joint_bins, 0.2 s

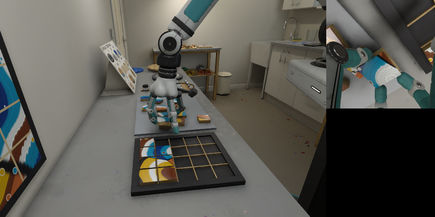R joints -13 36 104 6 33 -9, 605 139 58, 12 8 -99, 95 29 14, 48, tips 0 -31 147, 104 -34 136, 19 26 147, -19 26 147, -109 -35 133. Torso joints 710. Camera 451 714 364, 23 -88 -41, -97 -24 -4

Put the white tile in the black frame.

108 119 144 130 114 142 71 128 128 128 128 128 128 128 128 128 128 128 128 128 128 128 128
